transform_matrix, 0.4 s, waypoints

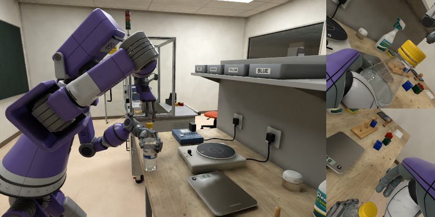R 369 -29 247, -2 5 -100, 15 -99 -5, 49, tips 15 15 124, 24 78 125, 6 79 125, -10 40 66. L 365 -51 121, -22 -94 -26, -97 23 1, 42, tips 15 -18 124, 21 -76 125, 4 -75 125, -12 -82 122. Camera 246 -822 459, 22 95 -21, 97 -23 0
right matrix: 0.988 0.154 -0.017 0.369 0.155 -0.987 0.046 -0.029 -0.010 -0.048 -0.999 0.247; gripper: 0.049; thumb: 0.015 0.015 0.124; index: 0.024 0.078 0.125; middle: 0.006 0.079 0.125; ring: -0.010 0.040 0.066
left matrix: -0.054 -0.974 -0.220 0.365 -0.252 0.226 -0.941 -0.051 0.966 0.005 -0.258 0.121; gripper: 0.042; thumb: 0.015 -0.018 0.124; index: 0.021 -0.076 0.125; middle: 0.004 -0.075 0.125; ring: -0.012 -0.082 0.122

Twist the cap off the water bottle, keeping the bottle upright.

right matrix: 0.988 0.156 -0.001 0.369 0.156 -0.988 0.013 -0.028 0.001 -0.013 -1.000 0.243; index: 0.024 0.079 0.125; ring: -0.010 0.040 0.067
left matrix: -0.053 -0.974 -0.219 0.365 -0.252 0.226 -0.941 -0.051 0.966 0.005 -0.258 0.115; gripper: 0.020; thumb: 0.017 -0.040 0.119; index: 0.021 -0.063 0.123; middle: 0.004 -0.068 0.124; ring: -0.012 -0.079 0.122
